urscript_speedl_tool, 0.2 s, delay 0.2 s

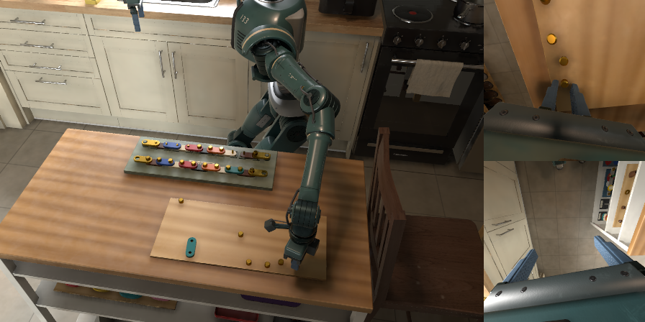R -406 774 1567, 0 100 0, 5 0 -100, 110. L 153 1005 620, 0 100 0, 49 0 87, 24. Base. Camera 1043, 0 71 71, 100 0 0

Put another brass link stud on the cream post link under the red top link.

speedl(in_tool([0.000, 0.000, 0.000, 0.00, 0.00, 0.00]), a=5) # right
rq_move(0) # right
speedl(in_tool([-0.002, 0.001, 0.013, 0.00, 0.00, 0.00]), a=5) # left
rq_move(199) # left
set_base([0.000, 0.000, 0.00])
